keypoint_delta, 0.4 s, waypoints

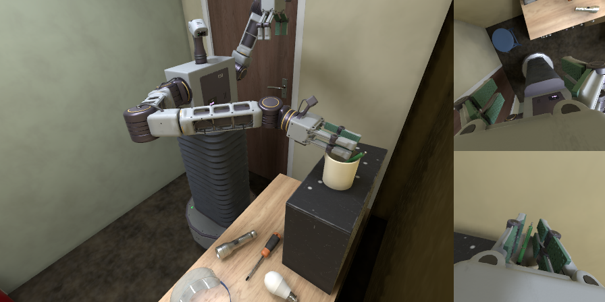R 273 316 463, 74 18 -65, -66 1 -75, 25. L 170 112 947, 0 100 0, -65 0 -76, 112. Camera 1563, -6 55 83, 99 10 0

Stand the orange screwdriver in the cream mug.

R480492517500502500499503500 L500500500
